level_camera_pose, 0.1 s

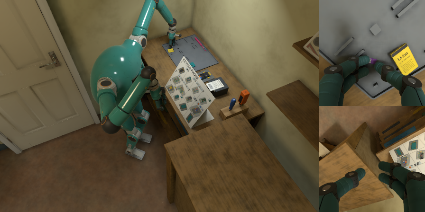R -16 1039 741, 25 97 -7, 13 4 99, 22, tips 0 -20 145, 12 19 146, -12 19 147. L 67 1431 1681, -1 100 1, -33 1 -95, 8, tips 0 13 146, 12 -12 147, -12 -12 146. Base. Camera 2275, -2 82 58, 100 3 0
R496760435525597493513504599022t500500500i500500500m500500500 L517858670499600501467501405008t500500500i500500500m500500500 B500500500

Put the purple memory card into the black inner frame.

Ri500499500 L517859670500600501467501405008
